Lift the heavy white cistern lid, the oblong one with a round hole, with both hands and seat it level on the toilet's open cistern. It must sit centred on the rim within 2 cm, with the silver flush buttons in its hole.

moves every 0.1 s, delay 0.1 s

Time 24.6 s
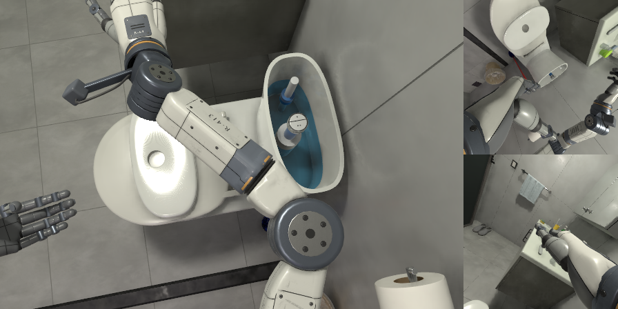C579 R464649332482590539481458589000t564596580i523580605m504585612r487579606l469569591e527615245 L435645254590475535478403488096t515512623i521394624m504394625r487393622l472396602e369657172

R485502513 L496498491485503490500
R485504514502499501500 L495498492485503490500
R485503514 L495499491485503489500
R485503514502500501500 L496499491485502489500
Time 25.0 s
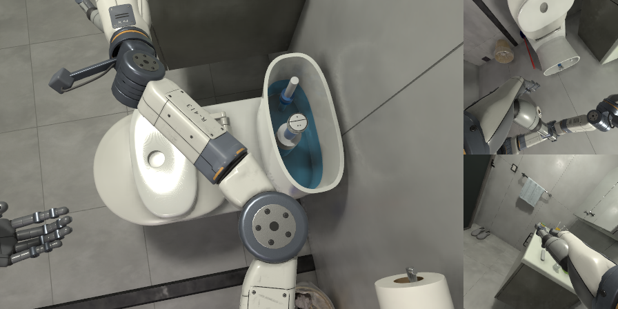C579 R458650338480589541480456587000t564596580i523580605m504585612r487579606l469569591e517617247 L433644250587469538463408511096t515512623i521394624m504394625r487393622l472396602e369656171

R485503513502500501500 L496498491485502489500
R486503512502500501500 L496498492486502490500
R488502511 L497499493487502492500
R491502509502500500500 L497499494490502494500
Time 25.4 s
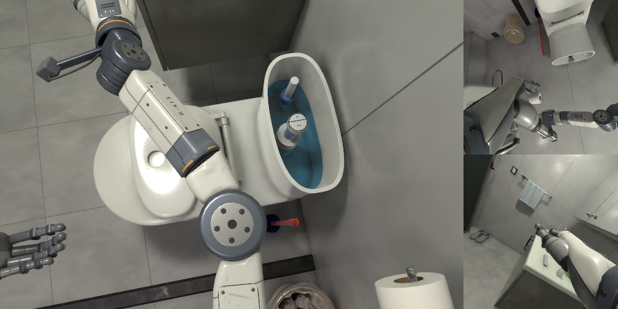C579 R452651344479588542481454587000t564596580i523580605m504585612r487579606l469569591e505618247 L431643247584465542451419531096t515512623i521394624m504394625r487393622l472396602e369656169

R494501507 L498499496494502495500
R496501504 L499500498497501497500
hold
L500500500
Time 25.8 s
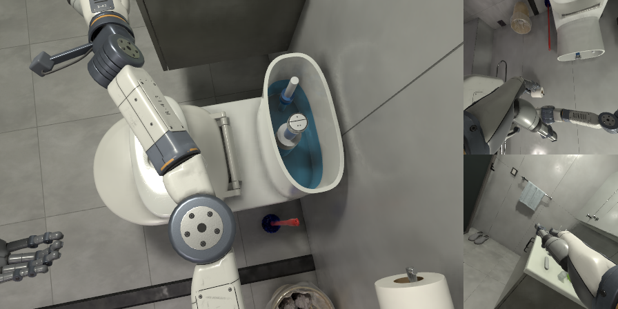C579 R450652346479588544481453586000t564596580i523580605m504585612r487579606l469569591e499619246 L431643246583464543448423537096t515512623i521394624m504394625r487393622l472396602e369656169

hold
hold
R501502500 L500501500
R501504500e501504500 L500504500e499503500
R500508500e501508500 L500508500e499508500
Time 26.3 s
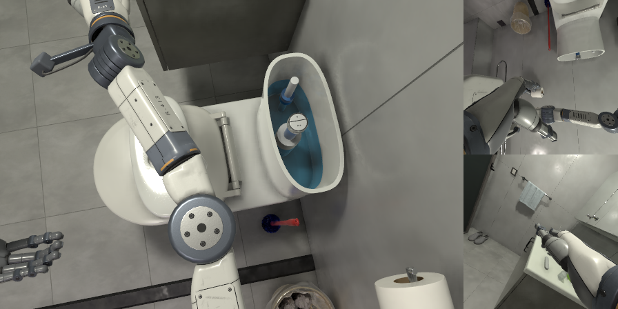C579 R450653346479588544481453586000t564596580i523580605m504585612r487579606l469569591e499620246 L431644245583464543448423537096t515512623i521394624m504394625r487393622l472396602e369657169

R499511500e500511500 L500511500e499511500
R500514500e500514500 L500514500e500514500
R500517500e500517500 L500517500e500517500
R500521500e500520500 L500521500e500520500
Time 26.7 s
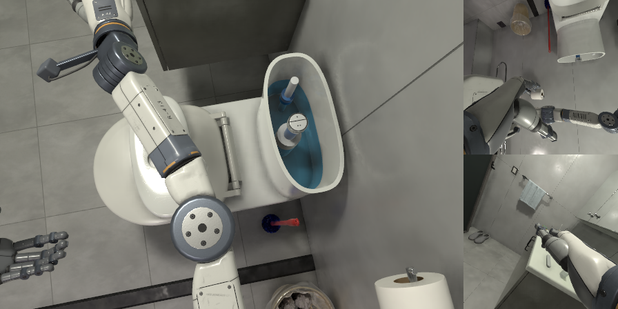C579 R450659345479588544481453586000t564596580i523580605m504585612r487579606l469569591e499626246 L431650245583464543448423537096t515512623i521394624m504394625r487393622l472396602e368663169

R500523500e500522500 L500523500e500522499
R500525500e499523500 L500526500e501523499
R500525500e499523500 L500525500e501522499
R500522500e500521500 L500522500e500520500
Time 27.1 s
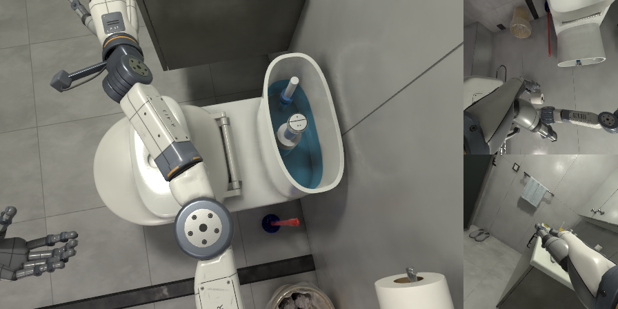C579 R450669346479588544481453586000t564596580i523580605m504585612r487579606l469569591e499636246 L431661245583464543448423537096t515512623i521394624m504394625r487393622l472396602e369673168

R500519500e500520500 L500520500e500520500
R500519500e500520500 L500519500e500520500
R500520500e500520500 L500519500e500520500
R500521500e500521500 L500521500e500521500
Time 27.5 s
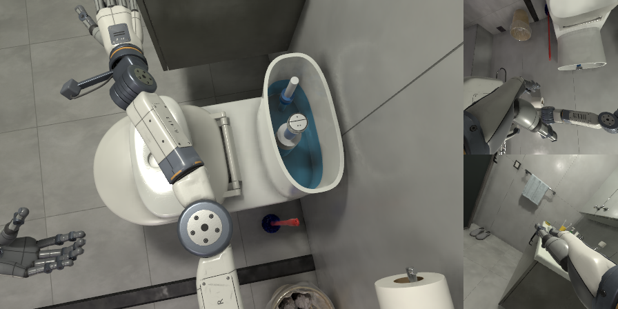C579 R450678345479588544481453586000t564596580i523580605m504585612r487579606l469569591e499645246 L431670245583464543448423537096t515512623i521394624m504394625r487393622l472396602e369681168

R500519500e500520500 L500520500e500520500
R500518500e500519500 L500518500e500519500
R500518500e500518500 L500518500e500519500
R500521500e500520500 L500521500e500520500
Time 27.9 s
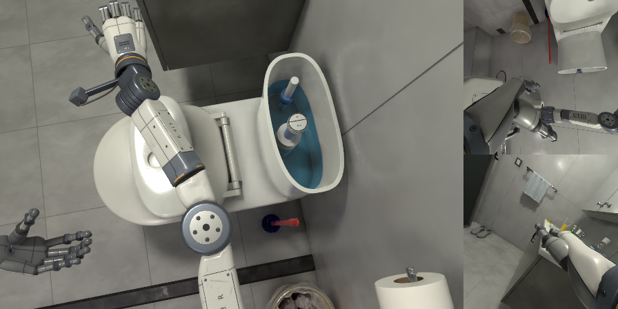C579 R450687346479588544481453586000t564596580i523580605m504585612r487579606l469569591e499653246 L431678245583464543448423537096t515512623i521394624m504394625r487393622l472396602e369690169

R500520500e500520500 L500520500e500520500
R500520500e500520500 L500520500e500520500
R500519500e500520500 L500519500e500520500
R500520500e500520500 L500519500e500519500
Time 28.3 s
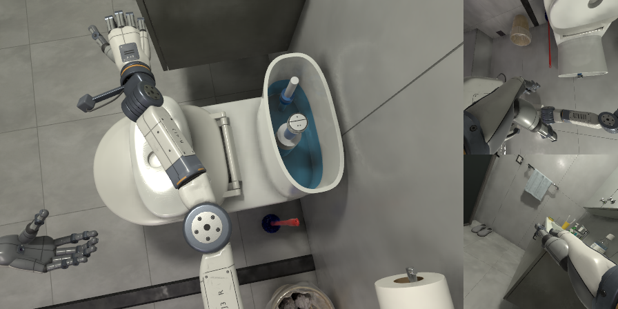C579 R450695346479587544481452586000t564596580i523580605m504585612r487579606l469569591e499662246 L431687245583464543448423537096t515512623i521394624m504394625r487393622l472396602e369699168

R500521500e500520500 L500520500e500519500
R500520500e500519500 L500520500e500519500
R500517500e500518500 L500518500e499519500
R500519500e500520500 L500520500e500520500
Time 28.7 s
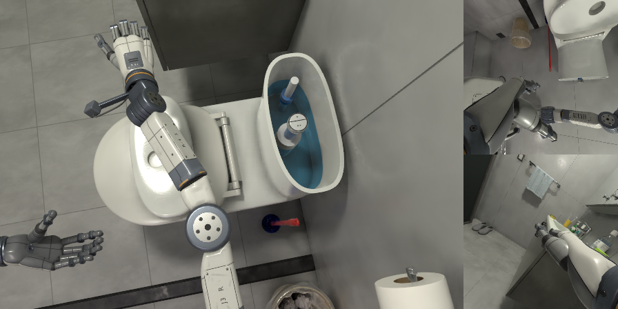C579 R450704345479587544481453586000t564596580i523580605m504585612r487579606l469569591e499670246 L431696245583464543448423537096t515512623i521394624m504394625r487393622l472396602e369707168

R500519500e500520500 L500519500e500520500
R500519500e500519500 L500518500e500519500
R500519500e500519500 L500519500e499519500
R500521500e500520500 L500521500e500520500
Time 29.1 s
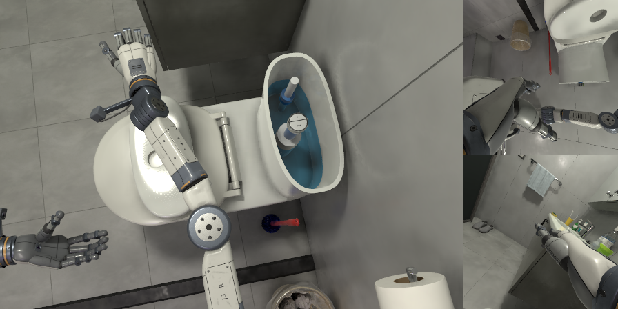C579 R450712345479588544481453586000t564596580i523580605m504585612r487579606l469569591e499679246 L431704245583464543448423537096t515512623i521394624m504394625r487393622l472396602e369716169

R500520500e500520500 L500521500e500520500
R500520500e500520500 L500520500e500520500
R500521500e500521500 L500520500e500520500
R500519500e500520500 L500519500e500520500
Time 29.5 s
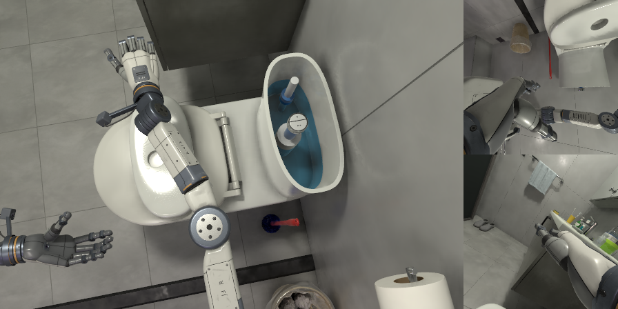C579 R450721346479587544481452586000t564596580i523580605m504585612r487579606l469569591e499688246 L431713245583464543448423537096t515512623i521394624m504394625r487393622l472396602e369724168

R500520500e500520500 L500520500e500520500
R500520500e500520500 L500520500e500520500
R500520500e500520500 L500520500e500520500
R500519500e500519500 L500519500e500520500
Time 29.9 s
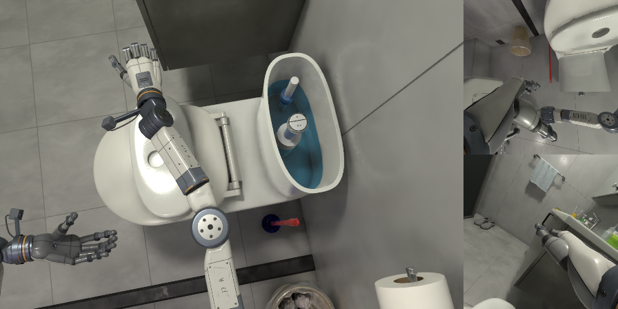C579 R450730345479588544481453586000t564596580i523580605m504585612r487579606l469569591e499696246 L431722245583464543448423537096t515512623i521394624m504394625r487393622l472396602e369733168

R500520500e500520500 L500520500e500520500
R500520500e500520500 L500520500e500520500
R500520500e500520500 L500520500e500519500
R500518500e500519500 L500519500e500519500
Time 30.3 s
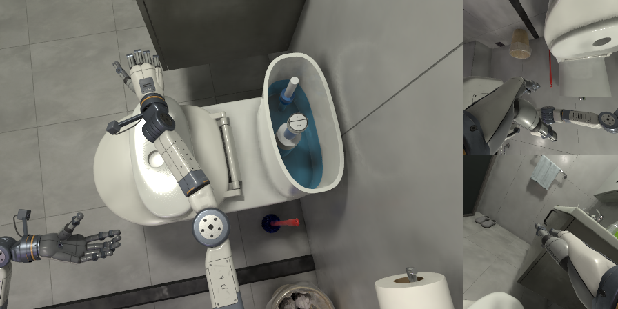C579 R450738346479587544481452586000t564596580i523580605m504585612r487579606l469569591e499705246 L431730245583464543448423537096t515512623i521394624m504394625r487393622l472396602e369742168

R500520500e500519500 L500520500e500520500
R500520500e500519500 L500519500e500520500
R500519500e500520500 L500519500e500520501
R500516500e501518500 L500516500e499519501
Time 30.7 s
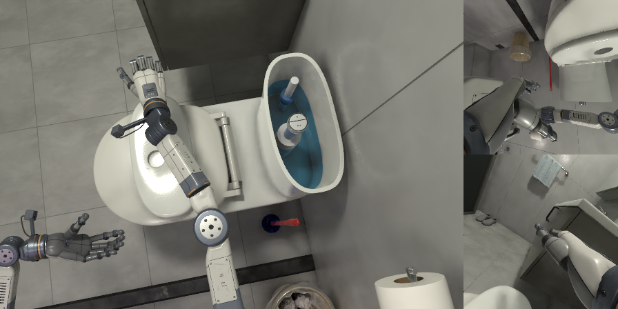C579 R450747346479587544481452586000t564596580i523580605m504585612r487579606l469569591e499713246 L431739245583464543448423537096t515512623i521394624m504394625r487393622l472396602e369750169

R500513500e501516500 L500513500e498517501
R500509500e501511500 L500509500e499511501
R500507500e500507500 L500506500e500507500
L500503500
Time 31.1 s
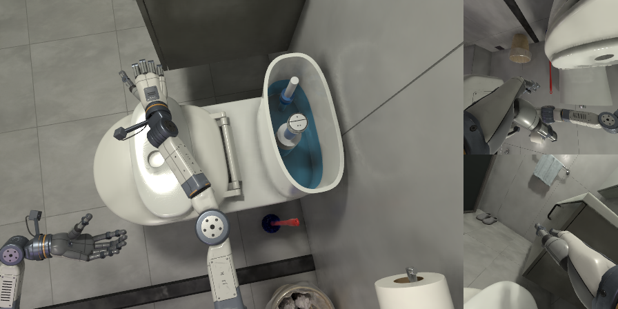C579 R450751346479587544481452586000t564596580i523580605m504585612r487579606l469569591e499719246 L431743245583464543448423537096t515512623i521394624m504394625r487393622l472396602e368756169

hold
hold
R500502500 L500502500
R500506500e500506500 L500507500e500506500
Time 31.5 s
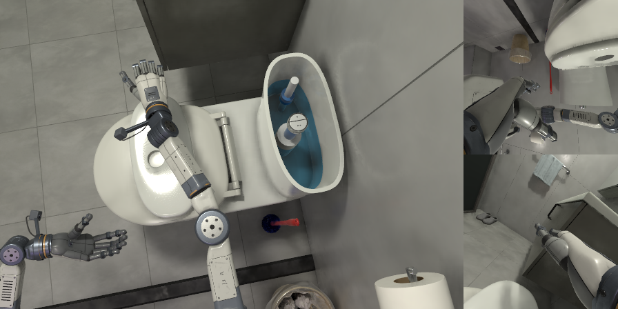C579 R450752346479587544481453586000t564596580i523580605m504585612r487579606l469569591e499719246 L431743245583464543448423537096t515512623i521394624m504394625r487393622l472396602e368756169

R500513500e500514500 L500514500e500513500
R500520500e500520500 L500520500e500519500
R500526500e500523500 L500525500e501522499
R500526500e499523500 L500525500e501523499
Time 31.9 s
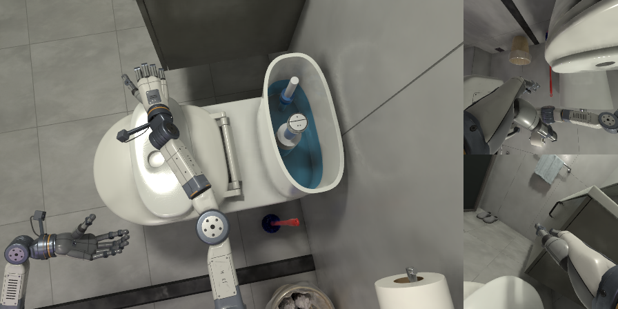C579 R450760346479588544481453586000t564596580i523580605m504585612r487579606l469569591e499727246 L431752245583464543448423537096t515512623i521394624m504394625r487393622l472396602e369763169

R500523500e500522500 L500523500e500521500
R500522500e500522500 L500522500e500521500
R500521500e500521500 L500521501e500521500
R500519500e500520500 L500520500e500520500
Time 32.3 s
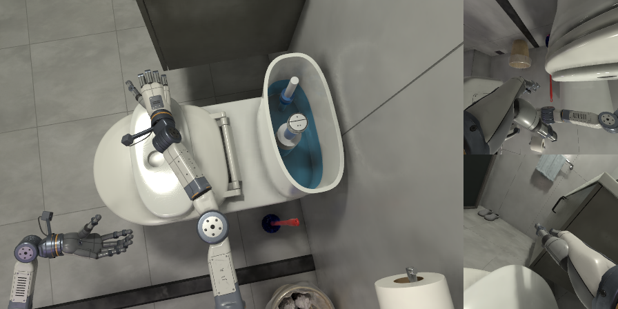C579 R450770346479588544481453586000t564596580i523580605m504585612r487579606l469569591e499736246 L431761246583464543448423537096t515512623i521394624m504394625r487393622l472396602e369773169

R500519500e500520500 L500520500e500520500
R500520500e500520500 L500520500e500520500
R500519500e500519500 L500518500e500520500
R500515500e501517500 L500515500e499519501
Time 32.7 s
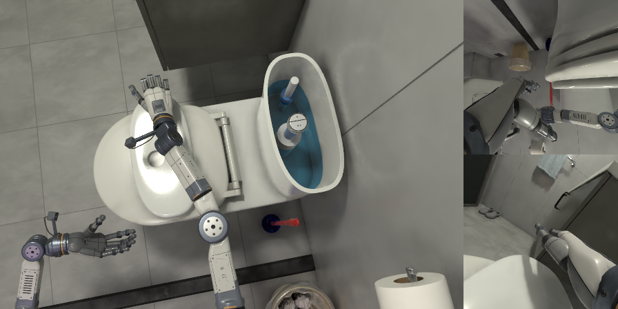C579 R450778345479588544481453586000t564596580i523580605m504585612r487579606l469569591e499745246 L431770246583464543448423537096t515512623i521394624m504394625r487393622l472396602e369782169

R500508500e501511500 L500508500e498513501
hold
hold
hold
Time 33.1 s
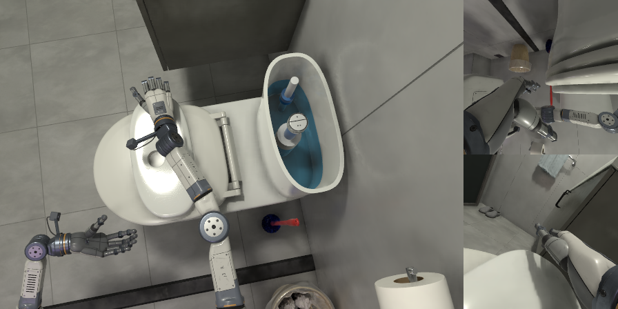C579 R450780345479587544481452586000t564596580i523580605m504585612r487579606l469569591e499747246 L431772246583464543448423537096t515512623i521394624m504394625r487393622l472396602e368785169

hold
R500502500
R502508500500500501500
R504515499
R505518498
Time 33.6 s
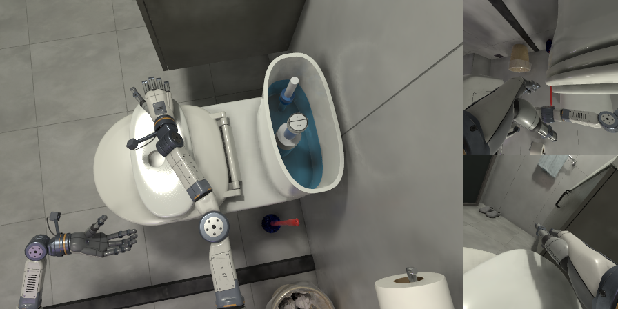C579 R450782345478587544481452586000t564596580i523580605m504585612r487579606l469569591e501749246 L431772246583464543448423537096t515512623i521394624m504394625r487393622l472396602e368785169

R504515496
R506509492500501500500
R509503488499503500500
R510500487499504500500
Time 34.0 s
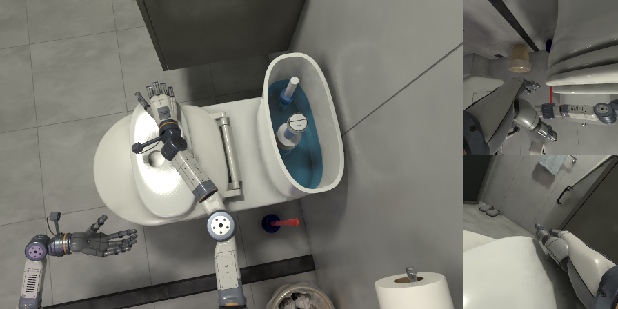C579 R453787343479587544482452586000t564596580i523583606m504585612r487579606l469569591e509751247 L431772246583464543448423537096t515512623i521394624m504394625r487393622l472396602e368785169

R511500487500505500500
R512500487500505500500i499493498
R512500487500505501500i499492498r500498500
R512500487501506501500i499491497r501497500l499499500
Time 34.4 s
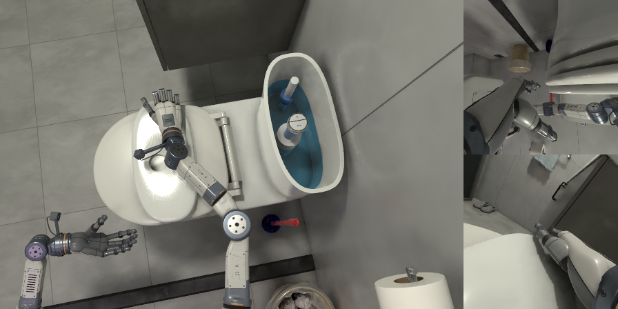C579 R458787338482588545488453587000t564596580i523586606m504585612r486580606l469569591e517751246 L431772246583464543448423537096t515512623i521394624m504394625r487393622l472396602e368785169

R512500486501506500500i499490497e518497498
R511500486500506500500i499490496l500499500e515497498
R511500487500506500500i499490496r500498499
R511500487500505500500i500490496
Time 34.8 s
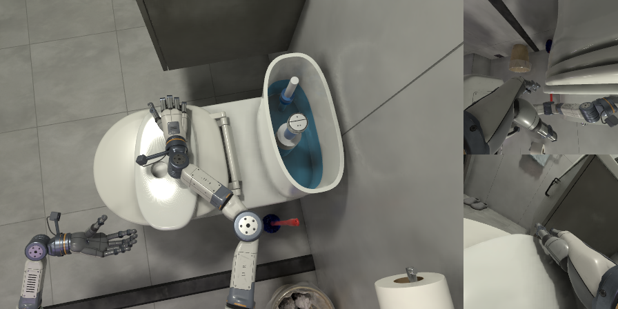C579 R463787333486587546496453588000t564596580i523583606m504585612r487578606l468568591e524751246 L431772246583464543448423537096t515512623i521394624m504394625r487393622l472396602e368785169

R511500488500505500500
R506500492
Ri499491496r500501500
Ri499492497
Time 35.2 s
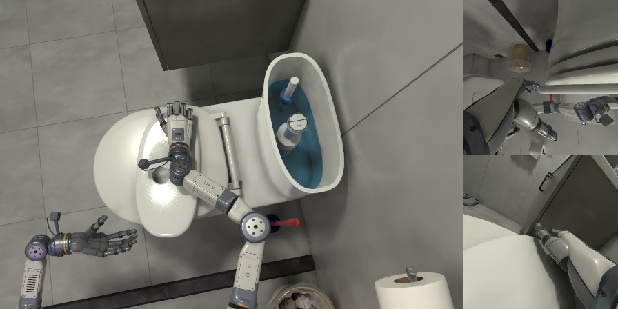C579 R467787329489588547501453588000t564596580i523580604m504585612r487577605l468568591e527751245 L431772246583464543448423537096t515512623i521394624m504394625r487393622l472396602e368785169

hold
Ri500495498
hold
R500500502499500500500i500496499 L504501499500501500500
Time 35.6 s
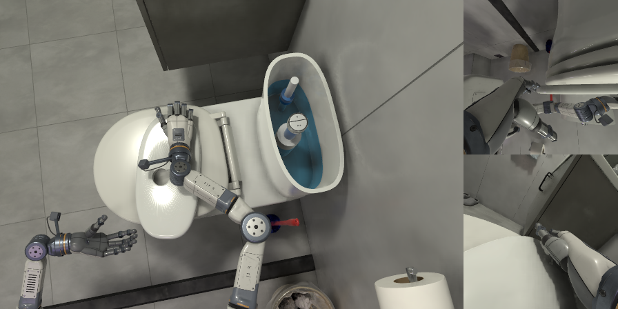C579 R467787329489588547501453588000t564596580i523578604m504585612r487578605l468568591e527751245 L431772246583464543448423537096t515512623i521394624m504394625r487393622l472396602e368785169

R503499508496501501500i500497499 L509502498500503501500
R507498515493502502500 L514503496500504501500
R509497520492502502500i500503501 L518504495500505501500
R509497520492502502500i500505502 L518504496500506501500
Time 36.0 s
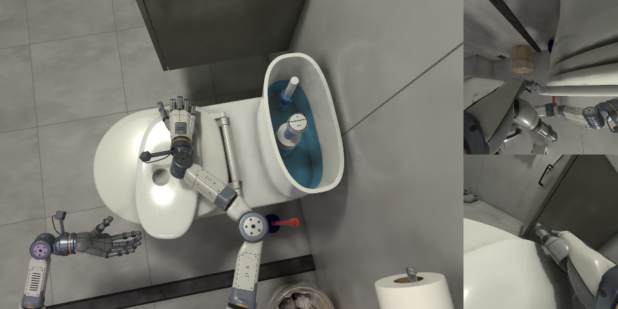C579 R469787335488591539505461592000t564596580i523575603m504585612r487578605l468568591e523749246 L436773244586465538451423540096t515512623i521394624m504394625r487393622l472396602e370786171

R507497517493501502500i500505502 L514503497500505501500
R505498513494501502500 L510502499499503500500
R502499510494501502500 L507502500
R500500507495501502500 L504502503
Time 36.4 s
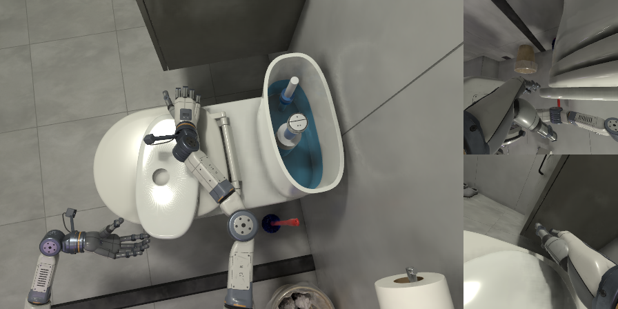C579 R471786340485594529507471596000t564596580i523580605m504585612r487578605l468568591e516748247 L441774243588466534453423543096t515512623i521394624m504394625r487393622l472396602e371787174

R500501506495500502500 L502501504
R500505505495500501500 L503501505
R500508504495500501500 L504500507
R500510502496500501500 L504497506
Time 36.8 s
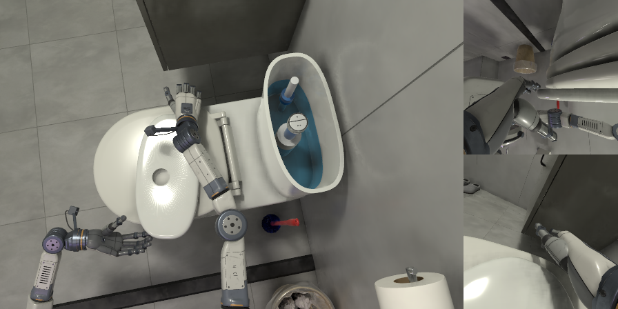C579 R471788342483596522507479598000t564596580i523580605m504585612r487578605l468568591e508748247 L443775245588466534453423543096t515512623i521394624m504394625r487393622l472396602e372788176

R500509500497500501500 L502493503
R500508500498500501500 L501490502
R500508500498500501500 L500488502
R500506499498500500500 L500489501i498505502m502503501
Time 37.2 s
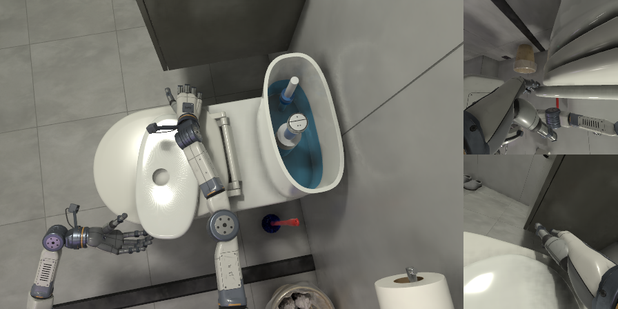C579 R471792342481597518507483598000t564596580i523580605m504585612r487578605l468568591e504749246 L443772246588467534454422543096t515512623i524387621m503391625r487393622l472396602e372787178

L501492501i497509503m502504501
R500500500 L501494501i495512505m502505501
Li494515506
Li494518507m502506501
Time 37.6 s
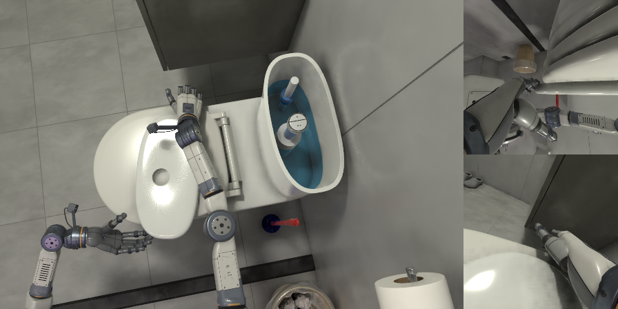C579 R471793342481597517508484598000t564596580i523580605m504585612r487578605l468568591e503749246 L443771246588467534455422543096t515512623i525384620m503391625r487393622l472396602e372786179

L501494502i493520507m502507501
L501491505i493521507
R500501500 L502489507i493522507m503505501
R500501499 L503489508i492522506
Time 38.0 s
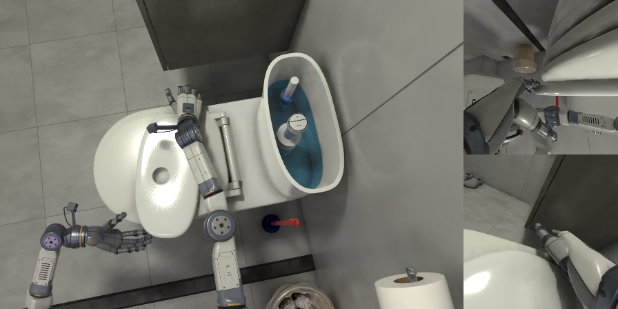C579 R471793342482597517508484598000t564596580i523580605m504585612r487578605l468568591e503749246 L443769247588467534455422543096t515512623i524390623m503396625r487393622l472396602e372786180

L504490509i493521506
L505492511i493520505m504501500
L507494512i493520505m504500500
L508495514i493521505m504499500
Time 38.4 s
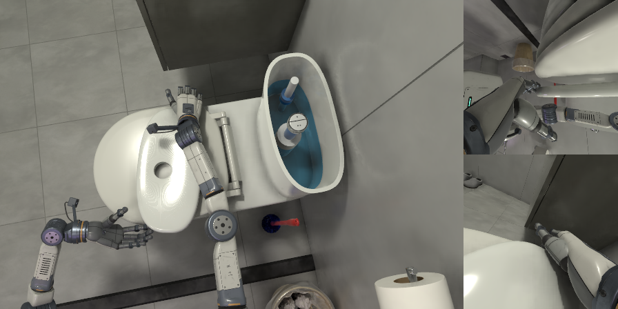C579 R471793342482597517508484598000t564596580i523580605m504585612r487578605l468568591e503749246 L445767251588467534455422543096t515512623i522394624m503397626r487393622l472396602e374785185

L509495514m504498500
L508496513m504498500
L508497513i495515503m504498500
L508497513m504498500
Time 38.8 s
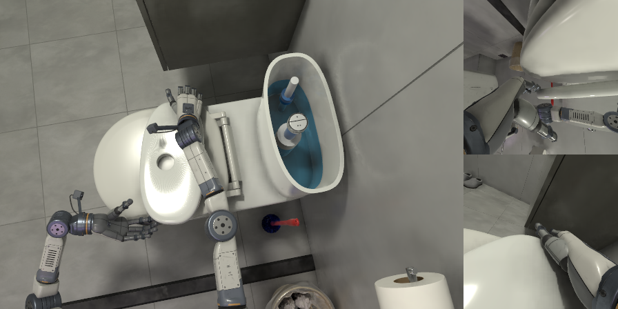C579 R471793342481597517508484598000t564596579i523580605m504585612r487578605l468568591e503749246 L449767257588467533454422543096t515512623i520397625m504395625r487393622l472396602e377785191

L508497514i496514503m504498500
R499502499500500500500 L508497514i496513503m504498500
L508498514i498512503
R500502499t502498502 L507498514i498511503
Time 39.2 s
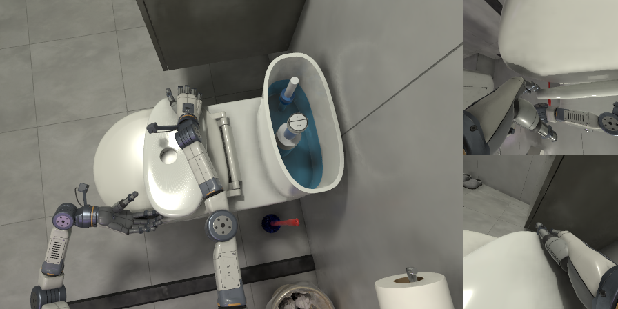C579 R471793342481597517508484598000t563597578i523581605m504585612r487578605l468568591e504749246 L452766262588467533454422544096t515512623i519398625m504394625r487393622l472396602e380785196

L506497511i498511502m503498500
Li499511503
Rt501497503 L500498505m504500500
Ri500495498 Lm504501500
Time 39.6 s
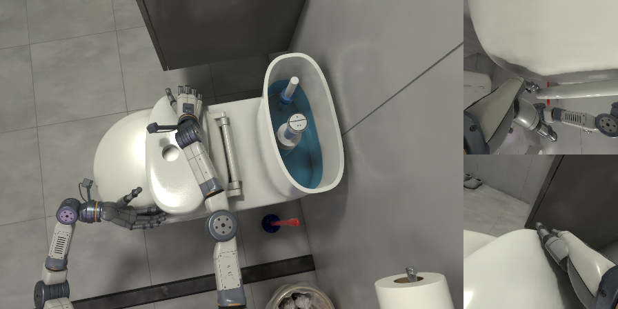C579 R471792342481597517508485598000t564597578i523584606m504585612r487578605l468568591e504749246 L454766263589467533455423545096t515512623i518395624m504391625r487393622l472396602e382784198

Rt501497504 Li500512503
Ri500494498 Lm504503501
R499502499502501499500t501496504 Li501513503
R499502497503502499500t501496504i500493498 Lm504504501
R499501497504502498500 Li501512503
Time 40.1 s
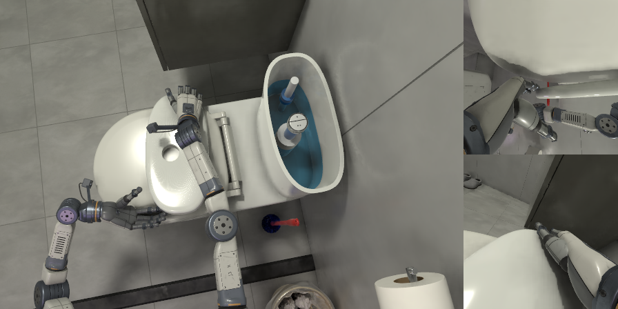C579 R471792342481597518510484598000t564597579i523584606m504585612r487578605l468568591e506749247 L454766263589467533455423545096t515512623i519395624m504391625r487393622l472396602e382784198

R499500496504501498500t502496505i499492497m500499499 L499497505i502512503m504504501
R498498496505501498500i499491496 L499496505m504505501
R497496496506502498500t502495505 L499495506i502511503
R496493496506502498500i500490495m501500500e511496501 L499494506m505506502
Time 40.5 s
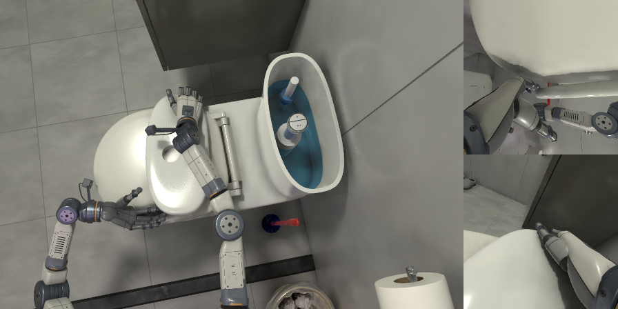C579 R471792341484596522513480597000t564597579i523584606m504584611r487578605l468569591e510749247 L454766263589467532455423546096t515512623i520395624m503391625r487393622l472396602e381784198

R496489496506501498500i500489495e511492501 Li501510503m505507502
R496484496507502497500t502495505e508492502 L499494507i501509502m506508502
R495479496507503497500i499489494 L499493507m506510502
R493475496506503498500t503495505i499489493m499500500 Lm507512502
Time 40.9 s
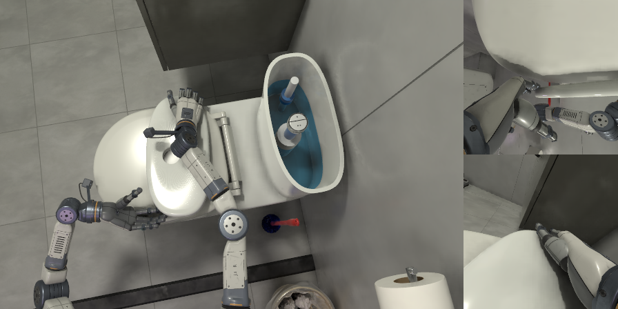C579 R472791340486596526518476596000t564596580i524583607m505584611r487578605l468569592e512747247 L454766263589468532456423547096t515512623i521393624m502388624r487393622l472396602e381784198

R494477495504503498500 L500494508i501510503m508514503
R494481496t502496503i499489492 Lm508515503
Rt501497503i499488492 Lm508517503
Rt501498502i499488491l501497499 Li500509502m509519503
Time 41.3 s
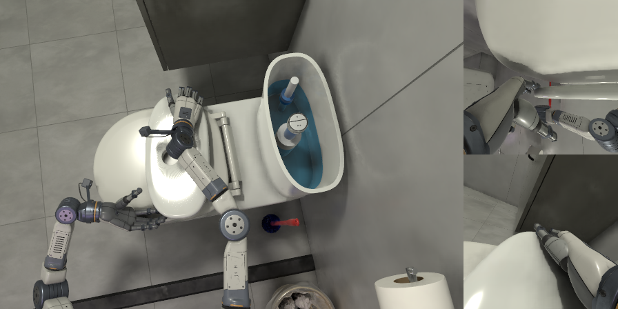C579 R472786339487595527521476595000t565594581i523583607m505584611r487578605l468571592e512745247 L454766262590468531457423547096t515512623i522393624m502387624r487393622l472396602e381784198

Rl501496498 Lm509520503
Rt501498502i499488491 Lm509521503
R494488496m501500501l501495498 L500492509i499508502m509523503
R494484496t500499502e503490500 L500487509504495498500m509524503e502495500
R494478497i499488492e502483500 L500481509m509525503e502489500
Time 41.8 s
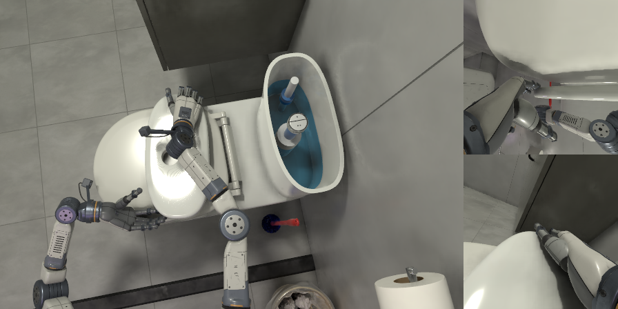C579 R472785339488595527520476595000t566595580i523582606m505584611r487578605l468570591e513744247 L454764262590469531457423547096t515512623i522393624m502387624r487393622l472396602e381782199

R494473497e501479500 L499477509i499507502m510527503e502484499
R494470497i499488492e502476500 L500474509i498507502m510528503e501481499
R494466496t500498502l501495498e502474500 L500469509m510529502e501479501
R494465496i499487492m499500499e502474500 L500468509i498506501m509530502e501479501
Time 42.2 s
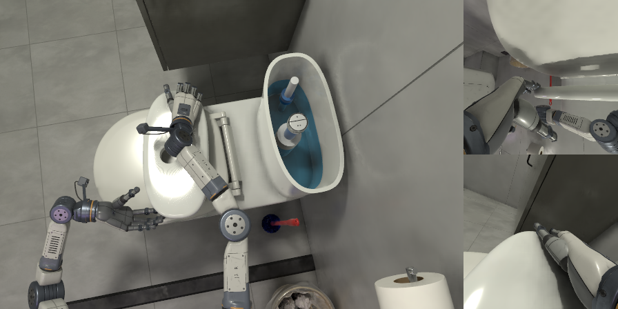C579 R472776339487595527520476595000t566595580i523582606m505584612r487578605l468569591e513735247 L454755262590469530457423547096t515512623i522394624m502388624r487393622l472396602e381774199

R494466497t499498502e501474500 L500470510m509531502e501480501
R494470497t498499502m499499499e501476500 L500474510i498505501m510531502e501482500
R493471496e502478500 L500475510m510532502e501482499
R493470496e502477500 L500474509i498504501m510533502e501481499
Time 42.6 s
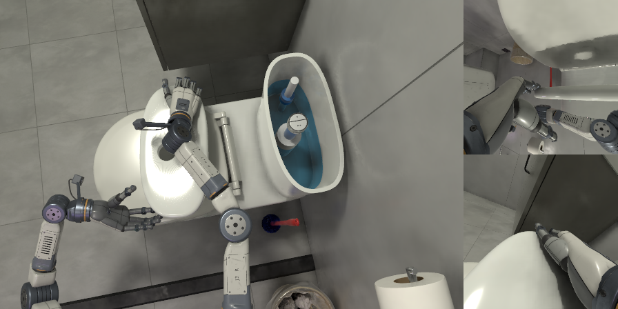C579 R472766339487595527520476595000t564595580i523582606m504584611r487578605l468569591e512726247 L454746262590469530457423548096t515512623i522394624m502388624r487393622l472396602e381765199

R494470496e502476500 L499475510m509534501e501482499
R494471496t499499503e502477500 L499476510i498503500m509535501e502483499
R494470496m501500501e502477500 L500474510m509536501e502482499
R493469497e502476500 L500472510i498502500m509537501e501480499
